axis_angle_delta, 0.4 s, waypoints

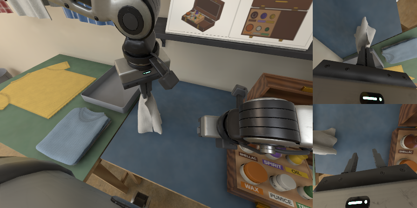R 349 -61 158, 42 13 -90, 26 -97 -2, 44. L 349 146 253, 19 8 -98, -69 72 -7, 2. Base. Head 20 48. Camera 114 27 495, 63 23 -74, 34 -94 0

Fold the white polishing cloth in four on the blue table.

right position: 0.1 1.7 -1.4; rotation: 0.25 -0.42 0.87 14.8
left position: 0.1 0.2 0.1; rotation: -0.17 0.04 0.98 5.3; gripper: 0.0
base: 0.0 0.0 0.0
